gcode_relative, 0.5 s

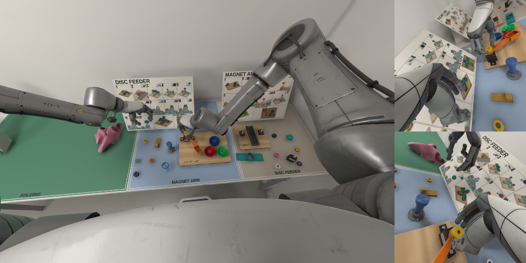R 516 21 81, 1 0 -100, 75 66 1, 31, tips 15 27 134, 26 74 136, 7 74 136, -11 44 71. L 576 239 132, 0 -1 -100, -51 86 -1, 41, tips 14 -22 134, 25 -79 136, 7 -80 135, -11 -43 71. Base. Head -5 57. Camera 126 -5 693, 54 -5 -84, -9 -100 0

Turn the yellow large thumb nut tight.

T1 G91 G1 X-0.7 Y-0.9 Z-0.5 A-0.6 B0.1 C59.0 S31.3
T2 G91 G1 X0.0 Y0.0 Z0.0 A0.0 B0.0 C0.0 S41.2
